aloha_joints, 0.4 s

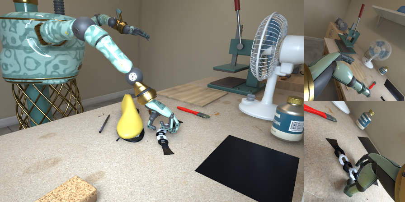R joints 105 42 10 59 -44 -10 19, 497 -425 1, 0 0 -100, 92 -39 0, 29, tips 13 11 91, 13 68 91, 5 37 62. L joints 144 65 51 138 46 37 -17, 418 87 291, 37 -88 -30, -88 -43 19, 81, tips 13 10 103, 18 -89 104, 3 -89 105. Torso joints 608. Camera 418 -1004 307, 6 94 -32, 100 -5 4
[2.505, 1.128, 0.893, 2.410, 0.808, 0.651, -0.293, 1.00, 0.013, 0.010, 0.103, 0.018, -0.089, 0.104, 0.003, -0.089, 0.105, 1.837, 0.729, 0.176, 1.034, -0.763, -0.166, 0.329, 0.35, 0.013, 0.011, 0.091, 0.013, 0.068, 0.091, 0.005, 0.037, 0.062, 0.608]

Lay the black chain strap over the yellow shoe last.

[2.504, 1.128, 0.893, 2.410, 0.808, 0.650, -0.292, 1.00, 0.013, 0.010, 0.103, 0.018, -0.089, 0.104, 0.003, -0.089, 0.105, 1.818, 0.731, 0.192, 1.018, -0.761, -0.166, 0.321, 0.36, 0.013, 0.010, 0.091, 0.013, 0.068, 0.092, 0.005, 0.037, 0.062, 0.608]
